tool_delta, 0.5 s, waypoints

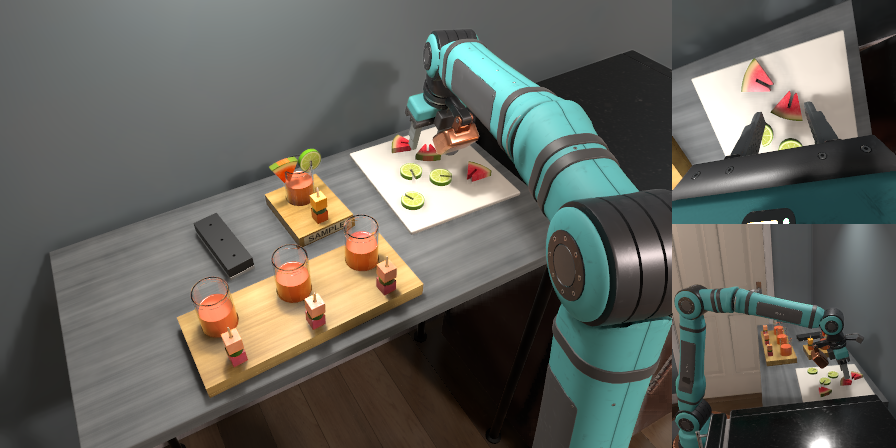R 161 685 943, -9 97 24, 93 0 37, 56. Base. Camera 1625, -3 70 71, 100 5 0

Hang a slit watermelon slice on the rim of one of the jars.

R491500533500500500500 B500500500
